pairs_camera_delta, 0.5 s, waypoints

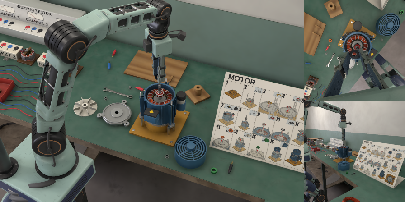R 25 -99 1599, 2 68 73, 39 67 -63, 29. Camera 1358, -2 -69 -73

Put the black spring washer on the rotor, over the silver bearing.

position x=+2 y=+16 z=+0 rotation rx=-0.5 ry=-0.1 rz=+0.0 grip=-4
